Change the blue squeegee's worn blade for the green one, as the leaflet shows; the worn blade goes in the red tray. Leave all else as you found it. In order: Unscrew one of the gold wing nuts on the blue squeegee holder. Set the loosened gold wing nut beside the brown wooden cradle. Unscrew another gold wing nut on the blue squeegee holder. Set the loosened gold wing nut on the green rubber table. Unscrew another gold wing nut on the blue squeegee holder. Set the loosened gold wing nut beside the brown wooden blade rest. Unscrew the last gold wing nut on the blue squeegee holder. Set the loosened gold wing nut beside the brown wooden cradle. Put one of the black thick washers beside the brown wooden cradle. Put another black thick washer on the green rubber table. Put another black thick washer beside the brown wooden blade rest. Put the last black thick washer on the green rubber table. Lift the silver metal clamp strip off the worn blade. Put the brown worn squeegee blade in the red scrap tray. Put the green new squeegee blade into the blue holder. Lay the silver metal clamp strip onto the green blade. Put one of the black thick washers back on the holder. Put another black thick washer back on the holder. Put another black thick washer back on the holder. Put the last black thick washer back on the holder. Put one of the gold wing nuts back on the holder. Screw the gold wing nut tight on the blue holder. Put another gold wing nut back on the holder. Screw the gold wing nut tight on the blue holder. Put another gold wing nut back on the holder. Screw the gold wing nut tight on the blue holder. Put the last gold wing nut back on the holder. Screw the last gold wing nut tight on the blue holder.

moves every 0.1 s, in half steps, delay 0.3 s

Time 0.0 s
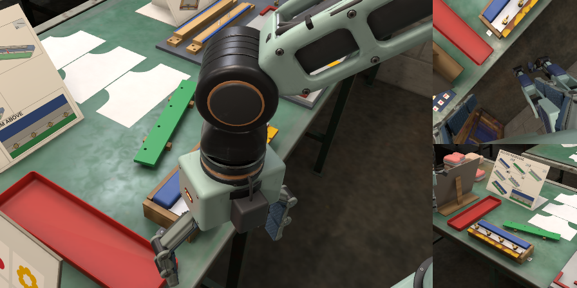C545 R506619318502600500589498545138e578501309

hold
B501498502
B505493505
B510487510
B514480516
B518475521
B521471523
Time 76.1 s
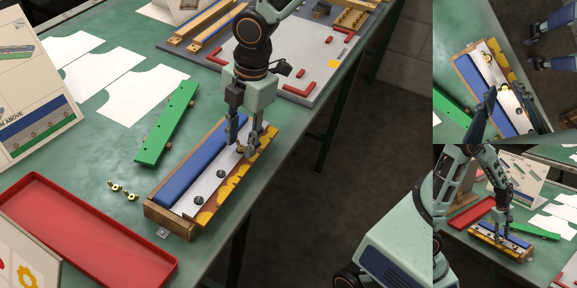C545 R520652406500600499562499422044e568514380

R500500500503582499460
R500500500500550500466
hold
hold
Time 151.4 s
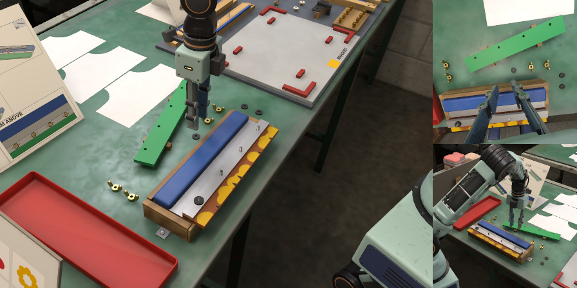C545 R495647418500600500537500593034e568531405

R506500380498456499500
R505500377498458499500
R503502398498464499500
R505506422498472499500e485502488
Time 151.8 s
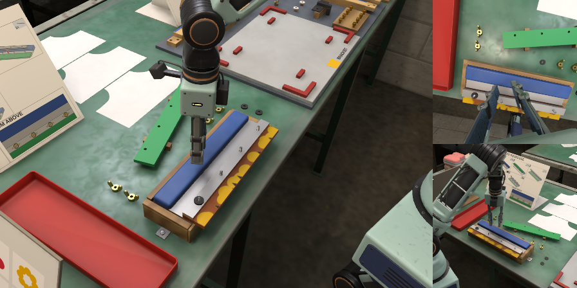C545 R496647391500600501503499600034e567525397

R502506456498484499500
R500504483498494499500
hold
hold
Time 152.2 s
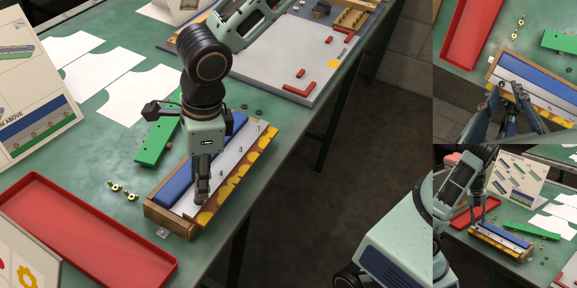C545 R498647371500600500479500598034e563523391

hold
R500508500
R500516500
R500524500
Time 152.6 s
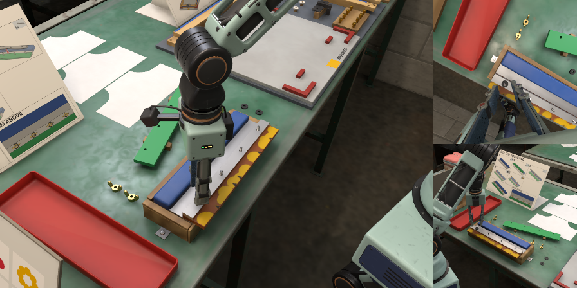C545 R497648370500600500478500597034e563523391

R500526500
R502522501
R500512500
R500504500
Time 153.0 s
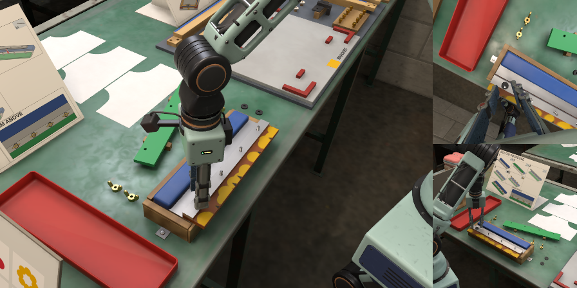C545 R497651370500600500478500597034e561525392

hold
hold
R500504500500500500466
hold
hold
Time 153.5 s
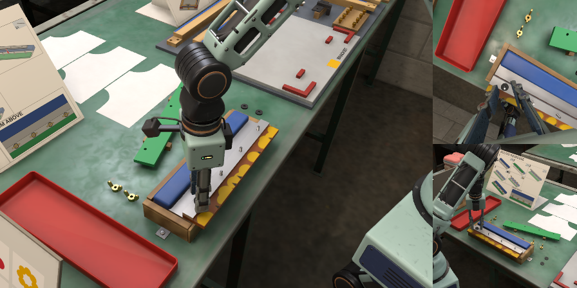C545 R498654370500600500478500597034e560526392

hold
hold
hold
hold
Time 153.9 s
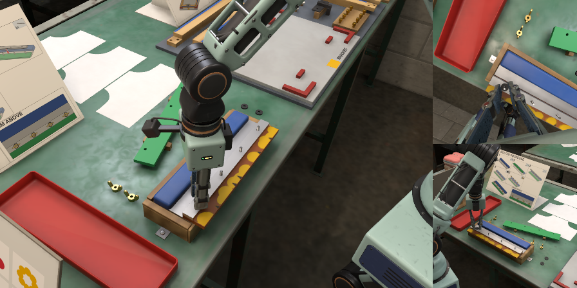C545 R497654370500600500478500597019e559526392

hold
R501496498
R501488498
R500484500
R495484502
